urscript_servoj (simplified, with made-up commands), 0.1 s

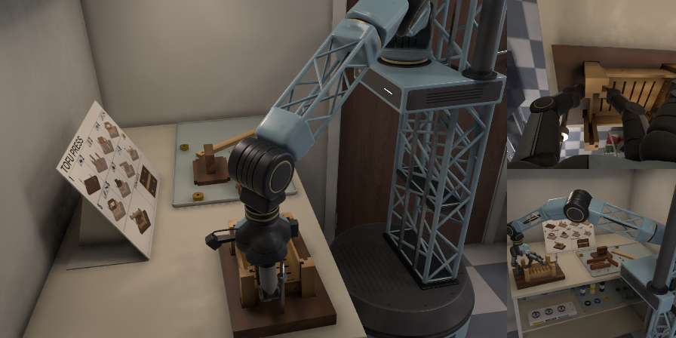R joints -61 69 -26 58 24 62 127, 641 635 67, 0 -10 -100, 0 -100 10, 13, tips 0 -20 175, 30 125 156, 0 17 178, -30 123 158. Torso joints 580. Camera 752 1290 687, -13 -87 -48, -98 18 -4
servoj([-1.0578, 1.1980, -0.4605, 1.0092, 0.4144, 1.0901, 2.2204])
rq_move(233)
set_thumb([0.000, -0.020, 0.175])
set_index([0.030, 0.125, 0.156])
set_middle([0.000, 0.017, 0.178])
set_ring([-0.030, 0.123, 0.158])
set_torso([0.580])

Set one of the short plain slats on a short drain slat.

servoj([-1.0591, 1.1864, -0.4623, 1.0118, 0.4115, 1.0988, 2.2208])
rq_move(231)
set_index([0.030, 0.125, 0.157])
set_ring([-0.030, 0.125, 0.156])
